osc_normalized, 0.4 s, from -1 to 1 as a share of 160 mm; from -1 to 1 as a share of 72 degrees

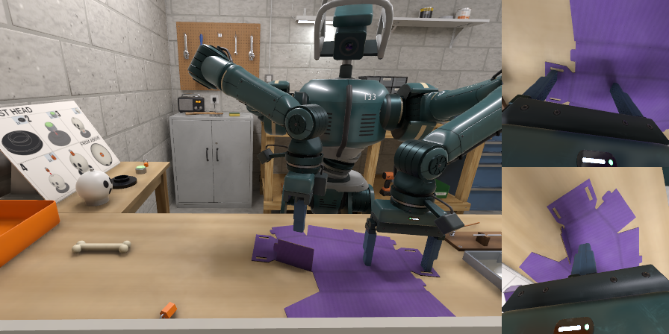R 469 -124 69, 1 1 -100, -98 19 0, 0. L 473 70 14, 1 0 -100, 5 -100 0, 100. Base. Camera 938 -144 341, -94 -16 -31, -18 98 2

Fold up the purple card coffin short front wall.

[-0.445, -0.121, -0.082, -0.004, -0.004, 0.221, 0.99, 0.000, 0.000, 0.000, 0.000, 0.000, 0.000, -0.82, 0.000, 0.000, 0.000]
